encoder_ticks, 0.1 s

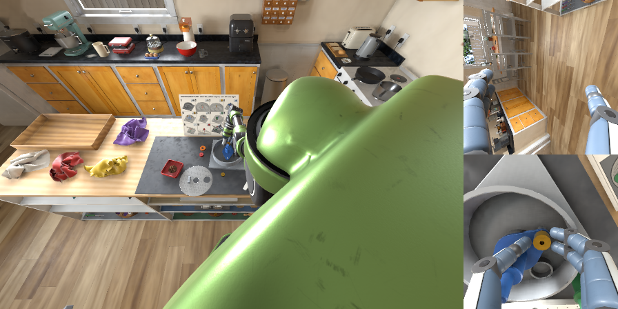R joints 47 40 38 28 -107 44, 491 -586 73, 1 1 -100, -1 -100 -1, 27, tips 0 -22 145, 12 21 146, -12 22 147. L joints 30 -18 140 0 -107 0, 408 407 267, 71 41 -57, -49 -28 -82, 126, tips 0 75 145, 12 -74 147, -12 -74 147. Torso joints 768. Base. Head -54 56. Camera 76 -60 922, 33 -45 -83, -81 -59 0
2582,2504,2475,2366,832,2553,27,0,-22,145,12,21,146,-12,22,147,2388,1848,3639,2048,832,2050,126,0,75,145,12,-74,147,-12,-74,147,768,0,0,2048,1436,2683

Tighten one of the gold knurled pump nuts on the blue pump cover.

2580,2506,2473,2359,831,2552,28,0,-23,145,12,21,146,-12,22,147,2387,1849,3638,2047,832,2050,126,0,75,145,12,-74,147,-12,-74,147,768,0,0,2048,1437,2683
